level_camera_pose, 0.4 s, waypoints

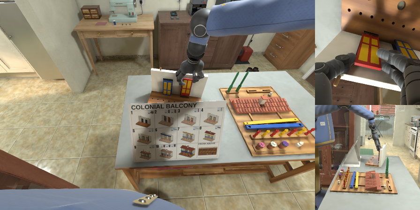R 179 524 637, 7 94 32, -100 7 1, 45, tips 0 -34 176, 15 28 177, -15 38 179. Base. Camera 1483, 0 76 65, 100 0 0
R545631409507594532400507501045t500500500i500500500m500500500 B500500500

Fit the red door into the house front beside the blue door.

R545633409506594533400506500030t500506499m500489498 B500501500
